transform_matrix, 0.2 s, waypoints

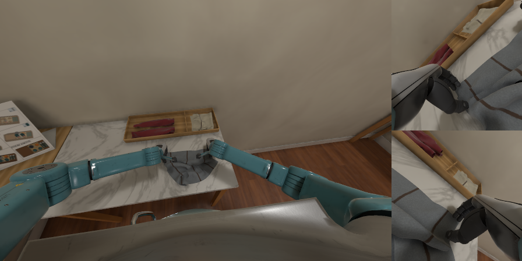R 446 -134 863, -4 0 -100, 99 -10 -4, 35, tips 15 22 124, 21 72 126, 4 72 125. L 447 119 864, -5 0 -100, -100 0 5, 41, tips 15 -19 125, 21 -75 126, 4 -75 125. Base. Camera 98 -9 1533, 60 -8 -79, -13 -99 0
right matrix: 0.099 0.994 -0.041 0.446 0.995 -0.099 -0.001 -0.134 -0.005 -0.041 -0.999 0.863; gripper: 0.035; thumb: 0.015 0.022 0.124; index: 0.021 0.072 0.126; middle: 0.004 0.072 0.125
left matrix: 0.002 -0.999 -0.049 0.447 -1.000 -0.002 -0.002 0.119 0.002 0.049 -0.999 0.864; gripper: 0.041; thumb: 0.015 -0.019 0.125; index: 0.021 -0.075 0.126; middle: 0.004 -0.075 0.125
base: 0.000 0.000 0.000

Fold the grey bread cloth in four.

right matrix: 0.099 0.995 -0.030 0.445 0.995 -0.099 0.007 -0.133 0.004 -0.031 -1.000 0.858; gripper: 0.038; thumb: 0.015 0.021 0.124; index: 0.021 0.073 0.126; middle: 0.004 0.074 0.125
left matrix: 0.002 -0.999 -0.032 0.446 -1.000 -0.002 0.000 0.118 0.000 0.032 -1.000 0.858; thumb: 0.015 -0.017 0.125; index: 0.021 -0.076 0.126; middle: 0.004 -0.076 0.125
